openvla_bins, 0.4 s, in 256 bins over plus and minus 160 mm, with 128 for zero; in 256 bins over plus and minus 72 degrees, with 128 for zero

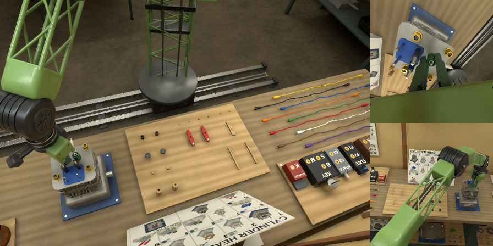R -351 108 683, -9 53 85, -88 -44 18, 18. Base. Camera 864, 9 -53 -85

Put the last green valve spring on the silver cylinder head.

128 129 130 128 128 128 82 128 128 128
